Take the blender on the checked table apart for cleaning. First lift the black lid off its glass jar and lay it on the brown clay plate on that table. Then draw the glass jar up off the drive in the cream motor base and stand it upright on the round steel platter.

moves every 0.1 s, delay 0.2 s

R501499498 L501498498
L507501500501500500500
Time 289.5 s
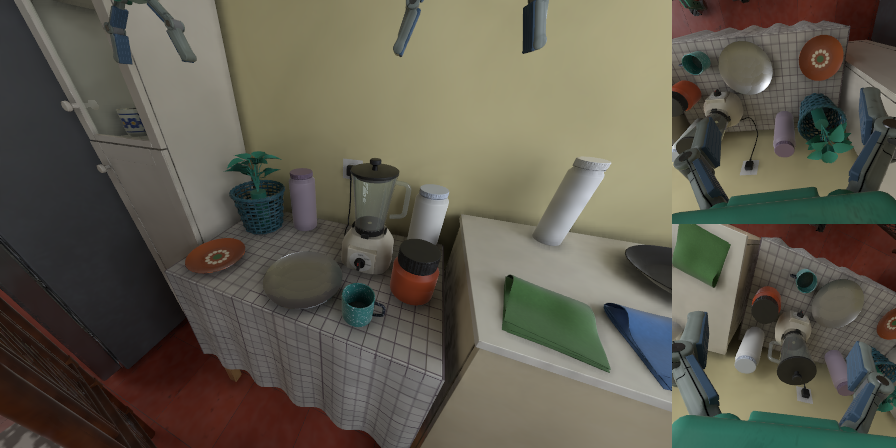C532 R532494331500600500403500524116e556469254 L420493368500600500403500524116e426467287

L517505503503501499494
L531509506506502498500
L542513509508503497494
L549516510508504497500
L551517512509504496495
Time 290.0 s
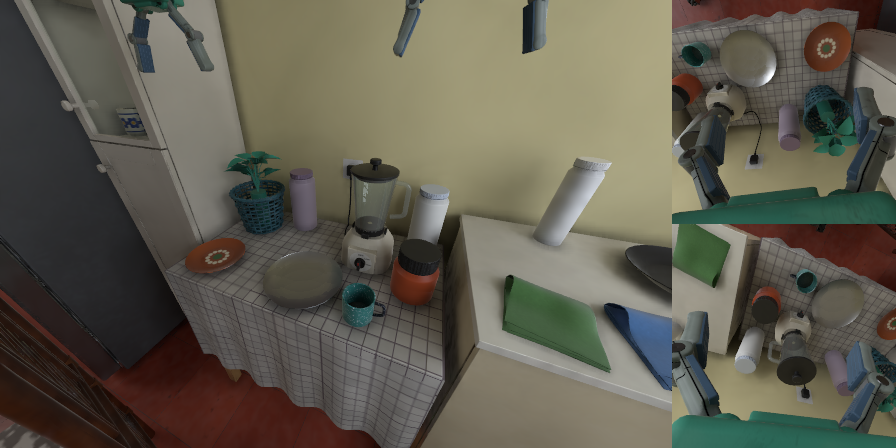C532 R532494331500600500403500524116e556469254 L428497370502600505403501526107e429466286

L552517513510504496500
L552516512510504496496
L552516512509504496500
L552517512509504496496
L552518512510503496500
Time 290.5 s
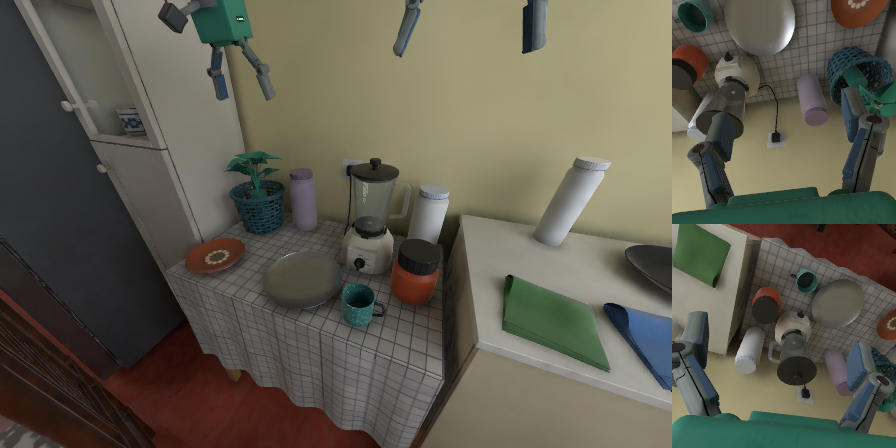C532 R532494331500600500403500524116e556469254 L455507378509597521406502533096e439465282

L551517512510503496495
L551517512510504496500
L552517513509504496496
L552517513509504495500
L552518513509504496496
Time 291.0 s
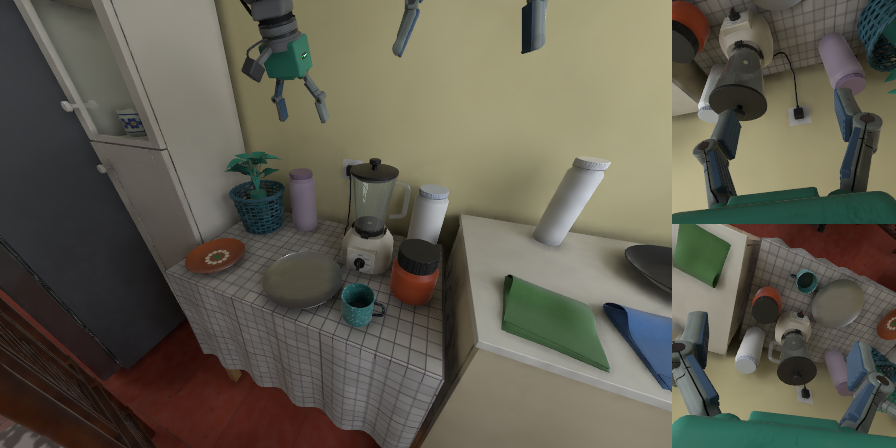C532 R532494331500600500403500524116e555469255 L479516385516593534408502539087e450468283

L550519513509504496500
L549520514509503496496
L546522517509503496500e517521517
L541525519510504496497
L531524518509504496500
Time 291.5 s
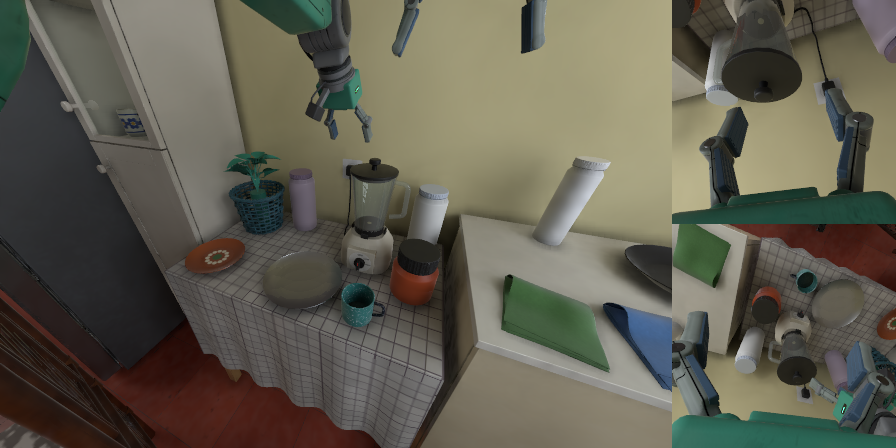C532 R532494331500600500403500524116e555469255 L507528393525585547411501545075e461475288

L519519514508503497500
L509510508506502498500
L503503503
hold
L499498499500500499500
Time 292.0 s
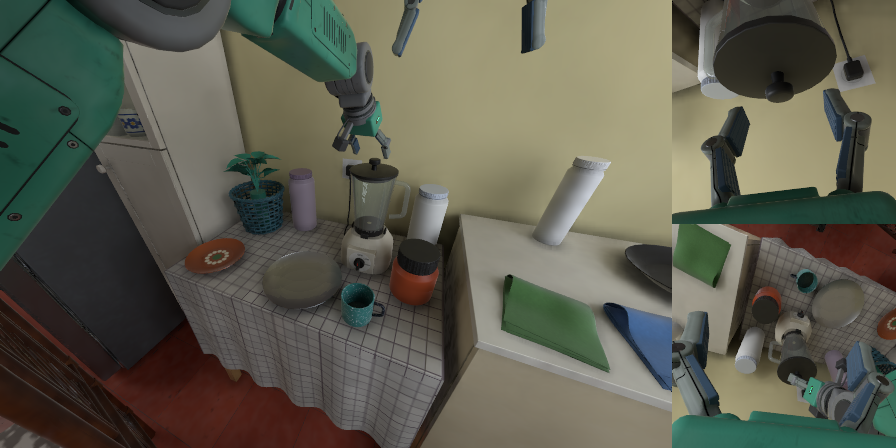C532 R532494331500600500403500524116e555469254 L519538401531577556413499550072e466483294

hold
L499498499500500500495
L501502501
L504507504500500500489
L507512506
